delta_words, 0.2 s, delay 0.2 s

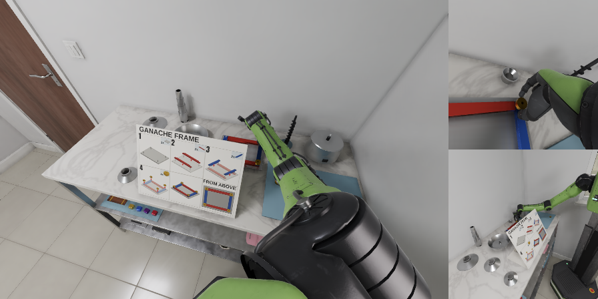R 192 649 645, 0 100 0, 73 0 68, 16, tips 8 26 125, 23 70 125, 7 45 70, -10 42 62. Base. Head -38 48. Camera 690, 0 74 67, 100 0 0

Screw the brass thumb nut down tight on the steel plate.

R right 0 tipaway 0 close 16t499518499i502483498m500500500r500500499 B500500500
